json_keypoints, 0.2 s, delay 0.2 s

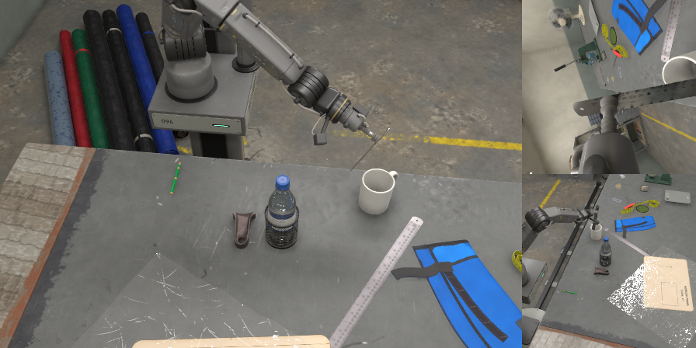R 423 530 247, 39 85 -37, -9 -36 -93, 0. Base. Camera 1271 387 1104, -64 -9 -76, -13 99 -2
{"arm": {"points": [376.1, 428.9, 291.0, 423.7, 533.9, 256.2, 421.9, 526.7, 237.6]}, "base": [0.0, 0.0, 0.000]}

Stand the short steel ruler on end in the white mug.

{"arm": {"points": [369.6, 461.2, 271.6, 425.3, 567.9, 267.1, 424.4, 565.6, 247.2]}}
